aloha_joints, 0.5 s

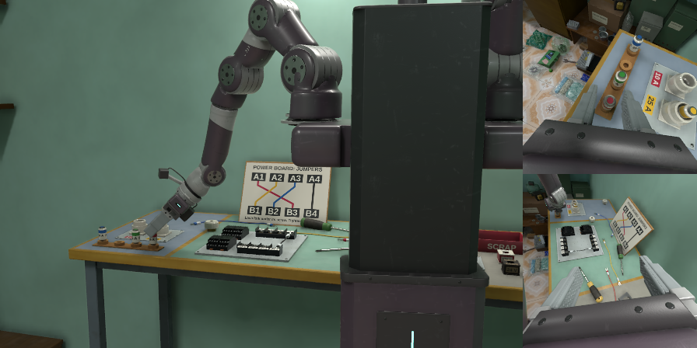R joints -8 -12 53 143 -48 -60 155, 272 -14 320, 45 71 -54, 89 -34 30, 94. L joints 53 43 82 38 -118 36 -22, 237 618 57, -11 72 -68, 99 15 0, 42. Torso joints 836. Base. Camera -1103 137 416, 98 14 -15, 14 -99 -1
[0.926, 0.745, 1.430, 0.655, -2.061, 0.631, -0.383, 0.44, -0.131, -0.213, 0.927, 2.498, -0.843, -1.053, 2.710, 1.00, 0.836, 0.000, 0.000, 0.000]

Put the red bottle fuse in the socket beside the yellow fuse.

[0.925, 0.742, 1.428, 0.659, -2.056, 0.629, -0.387, 0.00, -0.134, -0.213, 0.927, 2.498, -0.841, -1.053, 2.710, 1.00, 0.836, 0.000, 0.000, 0.000]
